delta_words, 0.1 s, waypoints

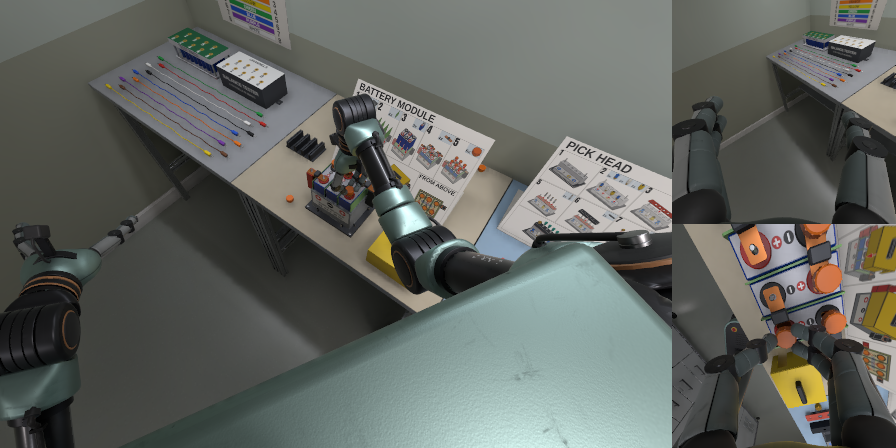R 36 637 496, 0 100 0, 80 0 59, 14, tips 0 -16 145, 12 15 146, -12 16 147. L -445 452 262, -40 37 84, 91 25 33, 126, tips 0 75 145, 12 -74 147, -12 -74 147. Base. Camera 801, 0 86 51, 100 0 0

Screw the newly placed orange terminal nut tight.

R away 1 cw 18 close 14t500510496i500493498m500494497 L right 0 tipaway 0 B501501500
